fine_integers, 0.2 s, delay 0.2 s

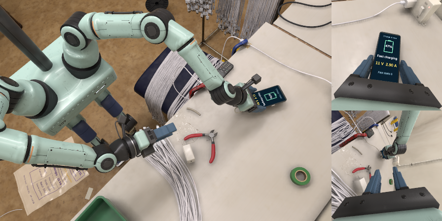R 446 130 207, 27 90 -34, 27 27 92, 35. L 566 474 52, 34 60 -72, 87 -50 -1, 73. Camera 690 -8 986, -35 21 -91, 71 69 -12
44600,12958,20711,5927,24531,17729,3470,56577,47406,5221,-22571,-13035,-8969,7331

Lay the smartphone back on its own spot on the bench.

44587,12947,20718,5935,24528,17729,3470,57243,48249,4015,-22545,-13007,-9069,6329
